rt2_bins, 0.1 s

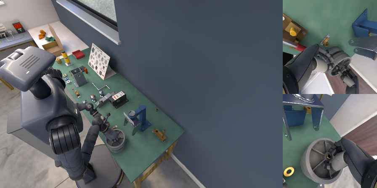R 271 -90 107, 0 0 -100, 55 -83 0, 28, tips 15 17 125, 15 77 126, 6 44 74, -10 40 66, -21 39 60. L 259 46 114, 17 -99 0, -26 -5 97, 3, tips 15 -38 125, 24 -56 125, 6 -56 125, -10 -40 66, -21 -39 60. Base. Camera 235 -603 1178, 32 57 -76, 86 -50 -2

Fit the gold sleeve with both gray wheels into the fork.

0 128 128 128 128 128 128 180 128 128 128 128 128 128 128 128 128 128 128 128 128 128 128 128 128 128 128 128 128 245 128 128 128 128 128 128 128 128 128 128 128 128 128 128 128 128 128 128
